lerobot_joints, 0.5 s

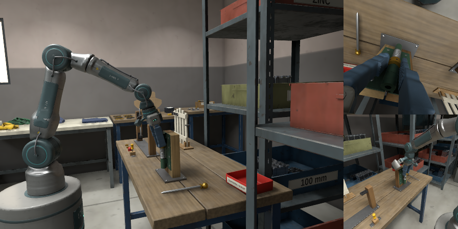R joints 2 9 111 5 45 -16, 543 -6 151, 26 5 -96, -19 98 -1, 29. Torso joints 24. Camera 469 -1078 415, 12 99 -12, 99 -13 -3
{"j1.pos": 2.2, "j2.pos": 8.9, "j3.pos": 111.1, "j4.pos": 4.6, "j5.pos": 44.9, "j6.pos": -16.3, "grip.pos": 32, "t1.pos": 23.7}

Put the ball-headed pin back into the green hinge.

{"j1.pos": 2.2, "j2.pos": 8.0, "j3.pos": 112.0, "j4.pos": 4.6, "j5.pos": 44.8, "j6.pos": -16.3, "grip.pos": 47, "t1.pos": 23.7}
